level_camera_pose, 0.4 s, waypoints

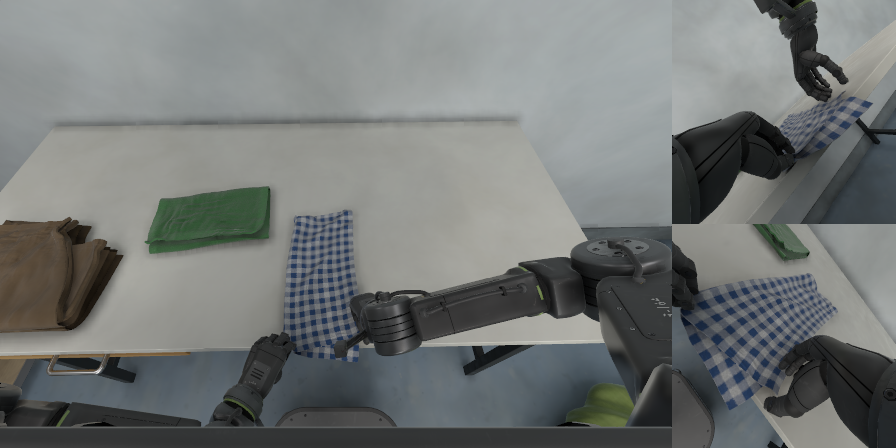R 53 625 188, 6 98 -20, -26 21 94, 39, tips 13 13 105, 18 65 105, 3 65 106, -10 65 102, -23 67 92. L -95 636 148, 22 83 52, -32 56 -77, 0, tips 13 -38 102, 19 -47 105, 3 -47 105, -11 -42 102, -24 -44 92. Base. Head 0 54. Camera 1454, 0 81 58, 100 0 0
R513656297506598480474521594039t500500500i500500500m500500500r500500500l500500500 L476659287522583552468556423000t500500500i500500500m500500500r500500500l500500500 B500500500 E500500

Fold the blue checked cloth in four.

R512659298506598480474521594039i500499500l499499500 Lt502487494i498510496m500504498r500499500
